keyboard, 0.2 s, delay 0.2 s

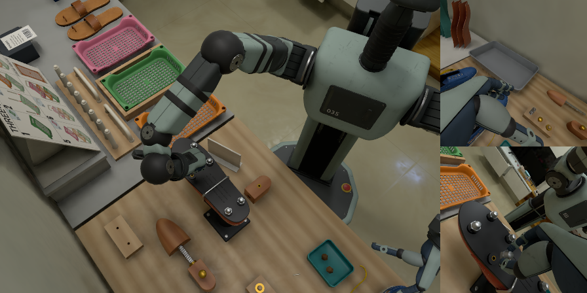R -75 878 405, -1 100 0, 70 1 71, 6, tips 13 26 104, 13 52 104, 6 37 54, -8 35 48. L 314 738 121, -78 61 11, -13 -33 93, 81, tips 13 10 103, 18 -89 104, 3 -89 105, -11 -90 102. Base. Camera 1093, 0 88 48, 100 0 0

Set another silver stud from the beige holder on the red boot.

R> f3 x6
